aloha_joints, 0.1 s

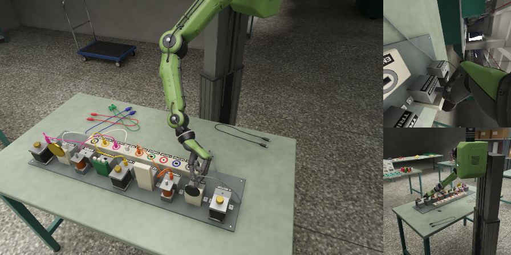R joints -25 49 61 16 -5, 330 -600 108, 40 -61 -69, 84 54 2, 0, tips 14 38 124, 16 56 126, 6 44 67, -10 40 59. Torso joints 913. Base. Camera 708 -944 796, -57 49 -66, 66 75 -1
[-0.436, 0.860, 1.070, 0.287, -0.083, 0.00, 0.014, 0.038, 0.124, 0.016, 0.056, 0.126, 0.006, 0.044, 0.067, -0.010, 0.040, 0.059, 0.913, 0.000, 0.000, 0.000]

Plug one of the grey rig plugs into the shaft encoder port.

[-0.440, 0.853, 1.065, 0.281, -0.082, 0.00, 0.016, 0.043, 0.122, 0.017, 0.050, 0.123, 0.006, 0.044, 0.066, -0.010, 0.041, 0.059, 0.913, 0.000, 0.000, 0.000]
